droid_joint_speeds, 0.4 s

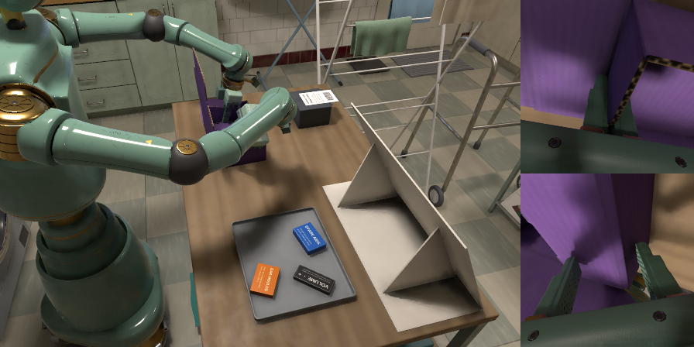R joints 85 27 -78 64 154 -113 67, 522 -108 81, -43 49 -75, -2 -84 -54, 57. L joints 93 14 -99 60 134 -107 77, 547 103 17, -25 1 -97, -5 -100 0, 2. Torso joints 282. Base. Camera 325 -924 726, 24 70 -68, 95 -32 0

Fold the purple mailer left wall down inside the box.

[0.24, -0.27, -0.37, -0.11, -0.09, -0.22, 0.51, 0.51, 0.00, 0.00, 0.00, 0.00, 0.00, 0.00, 0.00, 1.00, 0.000, 0.000, 0.000, 0.000]
